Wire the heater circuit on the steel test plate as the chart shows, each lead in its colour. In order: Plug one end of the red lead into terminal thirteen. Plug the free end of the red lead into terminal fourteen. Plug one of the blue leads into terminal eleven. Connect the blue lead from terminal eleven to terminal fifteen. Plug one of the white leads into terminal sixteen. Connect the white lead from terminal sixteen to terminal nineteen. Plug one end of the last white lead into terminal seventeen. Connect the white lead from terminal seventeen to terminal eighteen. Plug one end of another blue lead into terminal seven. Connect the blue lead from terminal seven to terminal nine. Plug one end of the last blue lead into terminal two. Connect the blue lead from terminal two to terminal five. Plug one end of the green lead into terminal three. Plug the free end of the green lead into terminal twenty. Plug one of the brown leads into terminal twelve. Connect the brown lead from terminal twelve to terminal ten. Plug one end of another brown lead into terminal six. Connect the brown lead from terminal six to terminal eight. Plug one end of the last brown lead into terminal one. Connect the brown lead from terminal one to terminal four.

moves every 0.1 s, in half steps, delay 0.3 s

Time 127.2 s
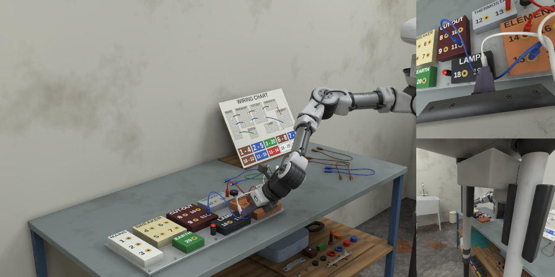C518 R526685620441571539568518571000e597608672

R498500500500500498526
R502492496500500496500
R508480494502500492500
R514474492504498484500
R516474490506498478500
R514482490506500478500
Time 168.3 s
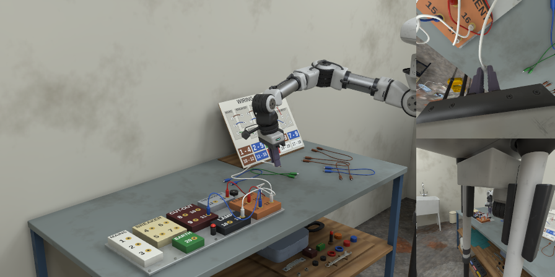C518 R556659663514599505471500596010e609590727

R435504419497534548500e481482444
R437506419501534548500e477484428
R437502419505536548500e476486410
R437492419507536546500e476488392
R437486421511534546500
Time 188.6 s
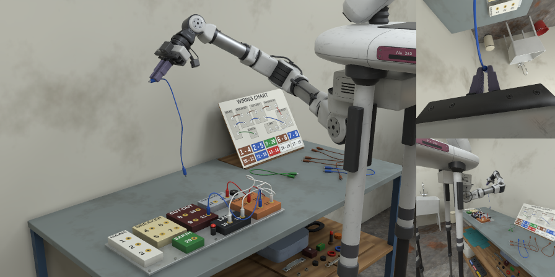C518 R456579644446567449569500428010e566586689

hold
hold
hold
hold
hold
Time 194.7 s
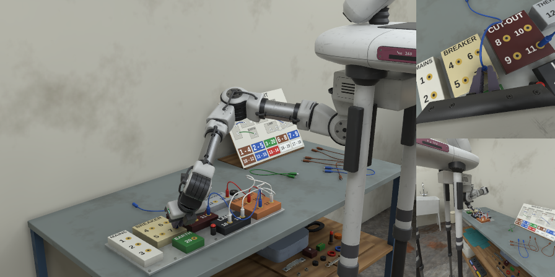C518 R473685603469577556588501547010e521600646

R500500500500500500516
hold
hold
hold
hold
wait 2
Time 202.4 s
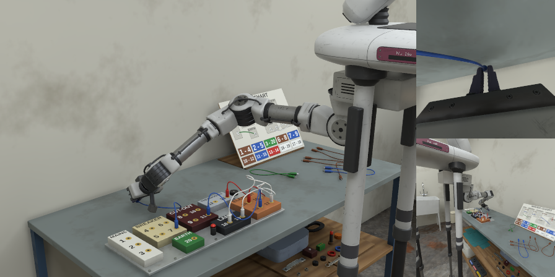C518 R434686662458568560418500443010e532606664

R571474439449510469500
R571472441447510469500
R571470441446510471500
R571468439446510473500e531512533
R571468439446510473500e531516531
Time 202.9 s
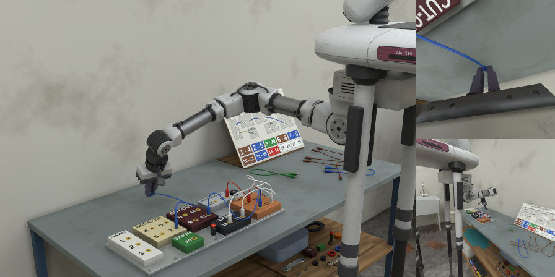C518 R451678647484594529413500451010e539601673

R571472439444510473500e531530531
R571478439444510473500
R571484439444510475500
R571494439444508477500e545568531
R563516445448508481500e544572525
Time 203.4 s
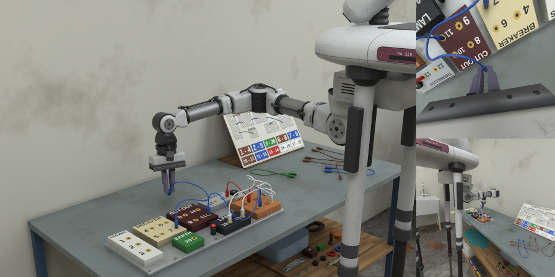C518 R470671632508598482409500459010e548608682

R553536453458508483500
R535546471474504490500
R516544486486502496500
R504528496
hold
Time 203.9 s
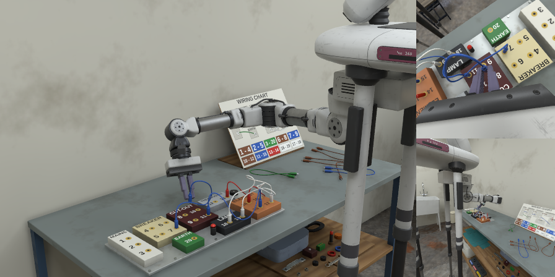C518 R486674618521579442406500466010e558625687

R500500500
hold
R500502500502500498500
R504510496502500496500
R506518490504500496500
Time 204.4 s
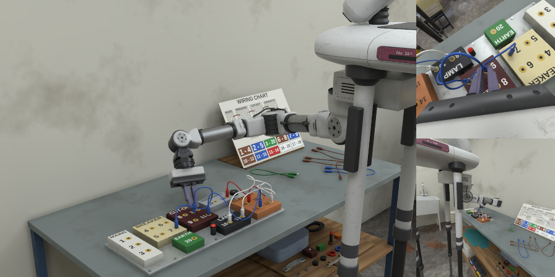C518 R487679617521577439406500466010e559629687

R504520492
R502516496
R500512500
R500512500e500498500
R500516500
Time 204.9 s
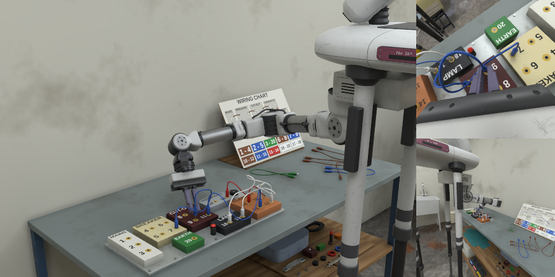C518 R488682616523578441406502466010e558630686

R502520498502500500500
R502526498
R502530496504500500500
R502528496
hold
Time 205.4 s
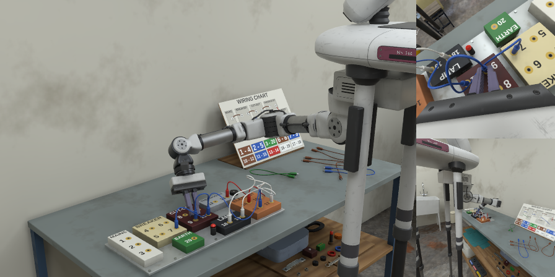C518 R488685616523578441406502467010e558630686

R502518498
R500512498502500500500
R500506498
R500500498500500500500
R500498498
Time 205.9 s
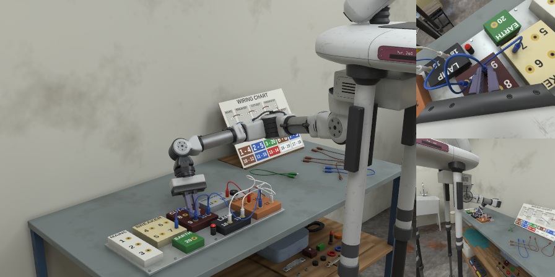C518 R488686616523577441406502467010e558631685

hold
hold
R500500498500500500516
hold
hold
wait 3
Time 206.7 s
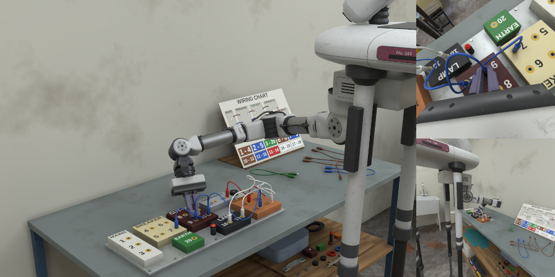C518 R488686616523578441406502467010e558631686

hold
hold
R496482516500500500494
R489462532e498474506
R483436552e496460508
R477418566e496452508
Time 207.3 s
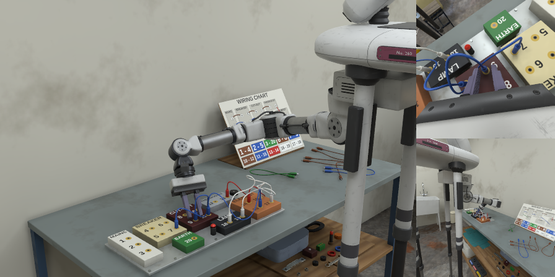C518 R488686616523578441406502466026e558631686

R475402576e494450506
R479400582e498446506
R509416588502506502500e530452523
R542438593506516504500e571464541
R576462591508522504500e611478552
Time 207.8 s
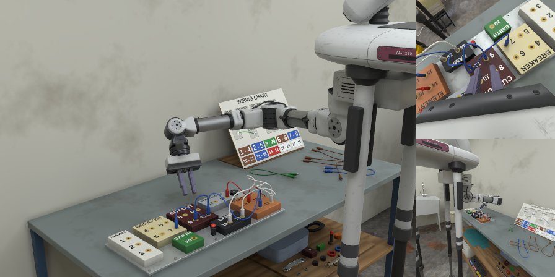C518 R482665632523578441406502467020e558618688

R597482584508526502500e635482550
R605496580510528502500
R609500578510528500500e646490528
R609500578510528500500e646486514
R611504576512528500500e642488502
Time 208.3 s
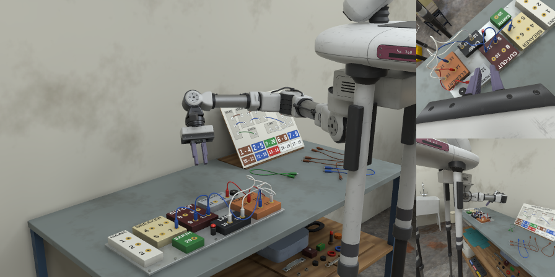C518 R498654655510582443401501483020e587612699

R611506576512530500500e640494490
R611508576510530498500e634496480
R611510576510530498500e627494470
R611512576512530496500e623488460
R611514576512532496500e613492454
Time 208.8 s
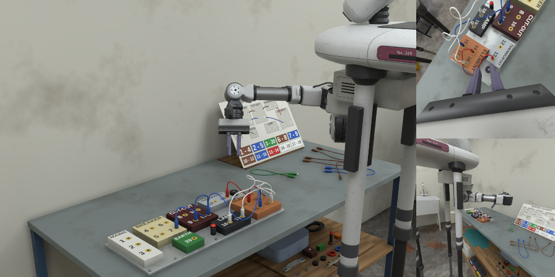C518 R527655675495587451401500511020e624610699

R611516576512534494500e605490448
R609516576512536494500e593488446
R611520576512536492500e585498443
R609520576512536492500e573494445
R609526576512536492500e565492445
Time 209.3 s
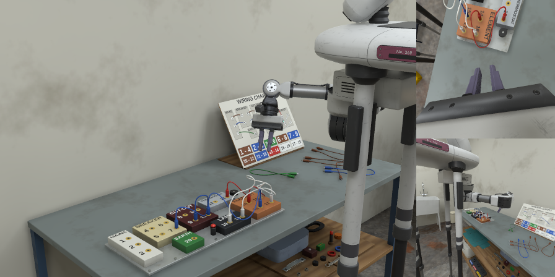C518 R556658696485592464408501540020e654608686

R609526576512538490500e553494451
R611526574512540490500e549498451
R611526572510540488500e539496459
R611528570510540488500e529494466
R611528568510542486500e527492466
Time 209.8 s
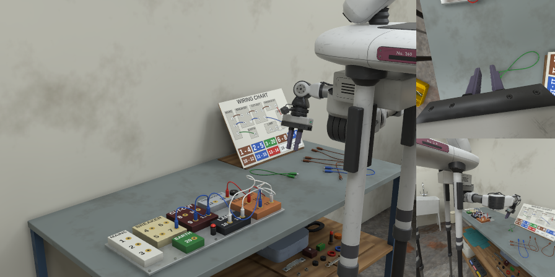C518 R585664716482596480427500568020e670607672

R615526560508544484500e523492470
R615520552506546484500e520490472
R617520544506548482500e516488476
R617520534506550482500e514488478
R614518524504550480500e512488480
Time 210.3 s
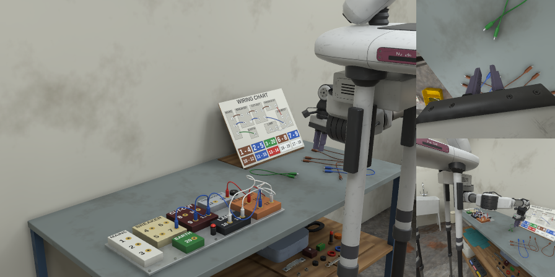C518 R615671733488599494458500591020e677605664

R608516518502548482500e510492484
R598520512500544482500e504496494
R574524507498534486500e502500496
R546526505498522492500e500506500
R520518502500510496500
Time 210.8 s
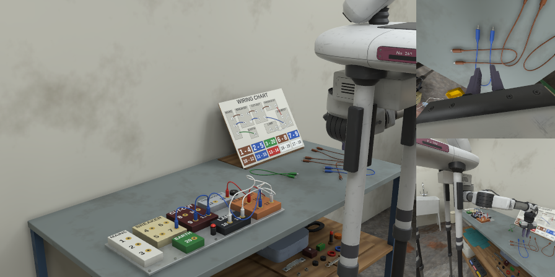C518 R644676741503600500502500600020e680603659

hold
R500500500
hold
R500502500
R502516502500498500500
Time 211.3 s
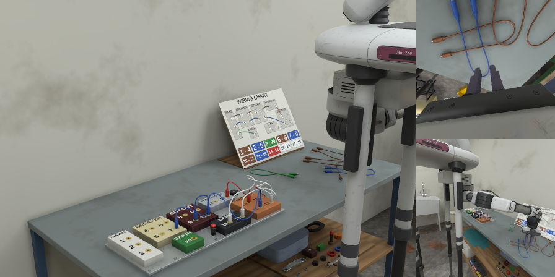C518 R653680742508600499516500599020e680604659

R504534502500496500500
R506544504500494500500
R506544504500494500500
R504540502
R502536502500498500500
R502532502500498500500e496508506
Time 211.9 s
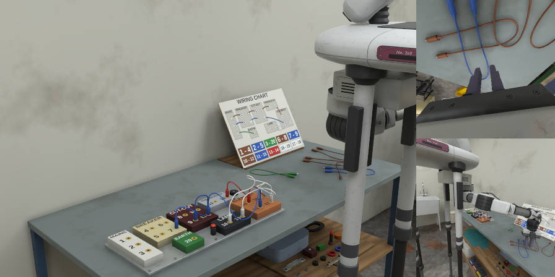C518 R654687742508600499512500599020e680609660

R502528500e498506502
R502522500
R500520500
R500512500
hold
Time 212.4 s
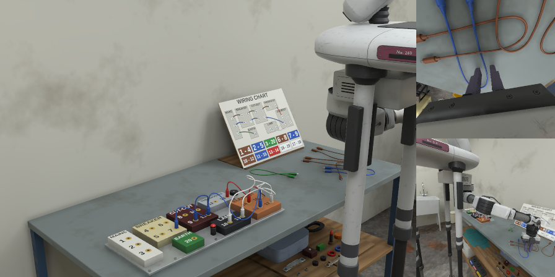C518 R655695743508600499511500599020e679613661

hold
R500504500500500500480
hold
R500502500
hold
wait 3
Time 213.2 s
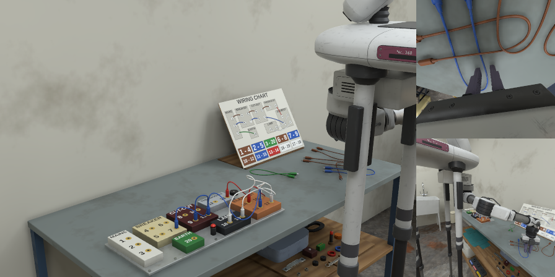C518 R655697743508600499511500599009e679613661

hold
R500480500
R500452500
R500416500
R494392500e502440494
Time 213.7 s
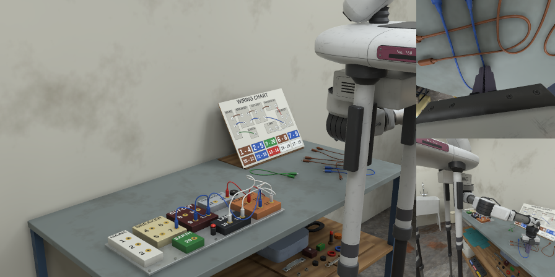C518 R655696743508600499511500599002e679613661

R480376502e496430498
R466372503e490430502
R458372503e484434508
R454372503e480434508
R452374503e476438510
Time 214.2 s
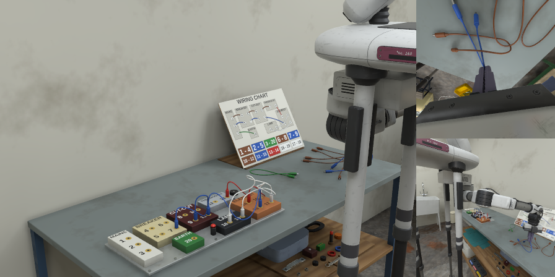C518 R651668743509600499511500599002e679598660

R450374503e472440512
R450374503e468442513
R450376503e464442515
R454382501e466460519
R456394501e470478523
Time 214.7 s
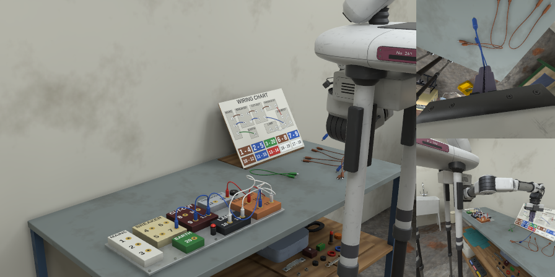C518 R638634744509600499511500599002e672581662

R466420501
R478446502e482492516
R490472502
hold
hold
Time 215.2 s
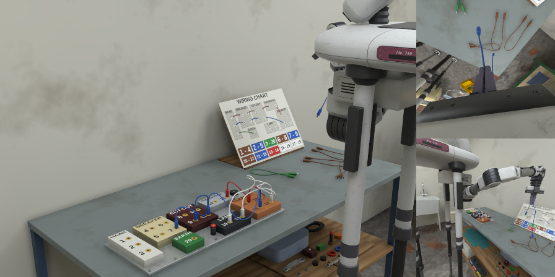C518 R628610744509600499511500599002e665574667

hold
hold
hold
hold
hold
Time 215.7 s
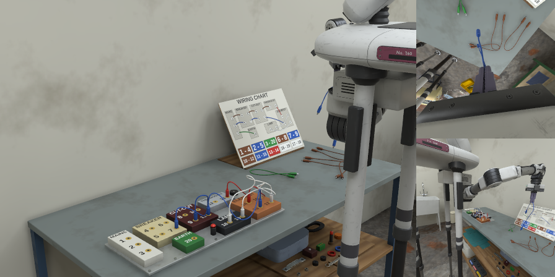C518 R627608744509600499511500599002e665574668

hold
hold
hold
hold
hold
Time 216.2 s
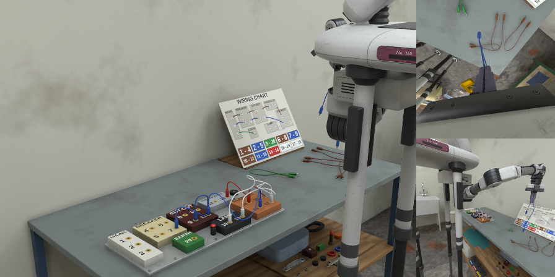C518 R627608744509600499511500599002e665574668

hold
hold
hold
hold
hold
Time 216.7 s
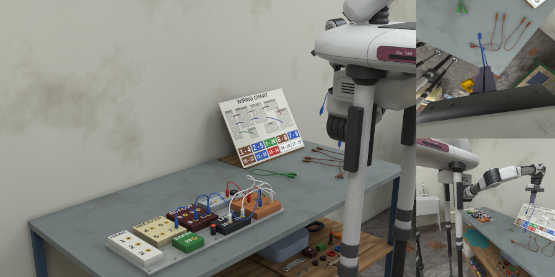C518 R627608744509600499511500599002e665574668

hold
hold
hold
hold
hold
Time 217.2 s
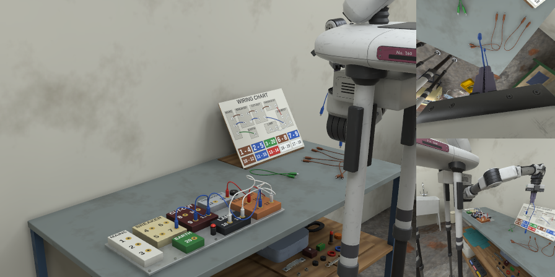C518 R627608744509600499511500599002e665574668

hold
hold
hold
hold
hold
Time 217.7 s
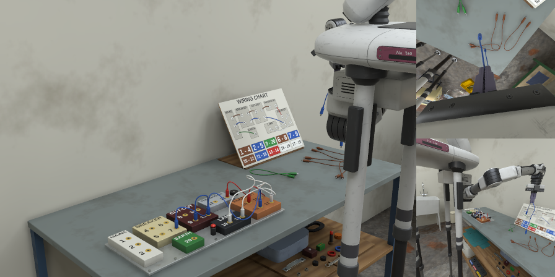C518 R627608744509600499511500599002e665574668

hold
hold
R488502516500504500500
R471504532500510500500
R439510533500514500500
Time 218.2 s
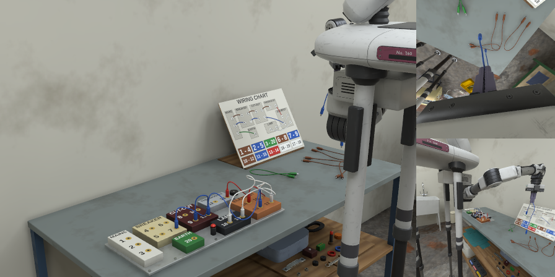C518 R627608744509600499511500599002e665574668

R410514520500516500500e451500543
R388518500500516500500e453496535
R378520482500514500500e457496529
R377520468500512500500e462498525
R379520460500510502500e462498523
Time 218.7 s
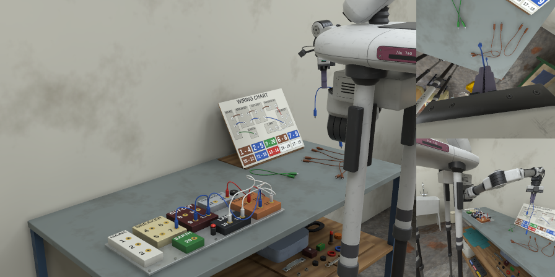C518 R609611749509600498522500597002e654575677

R381522454500510502500e460498523
R381524450500508500500e456498525
R383528450500508500500e450500527
R385536452498508502500e446504527
R387544454498508502500e441510529
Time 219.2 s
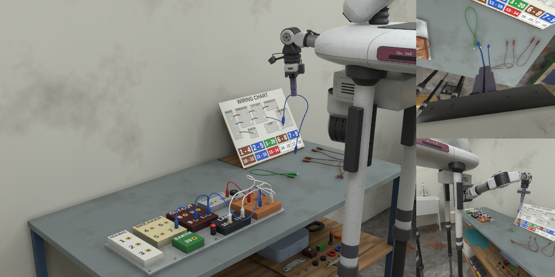C518 R578617739509600498532499595002e643574684

R389550458500508500500e435514531
R393558460500508500500e433520531
R397566462500508502500e431526529
R403576464500508502500e434532527
R409586468500508500500e432538525
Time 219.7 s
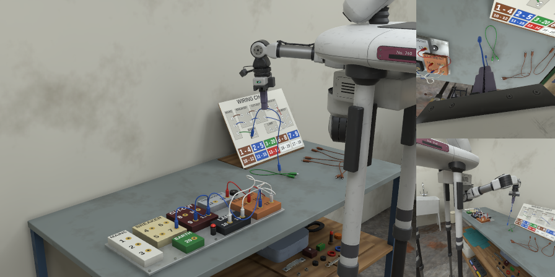C518 R548629726509600497539500592002e626577692

R416594475500508500500e434544523
R424602479500508502500e438548519
R430606481500508502500
R434610483500506500500
R438612485500506500500e438562509
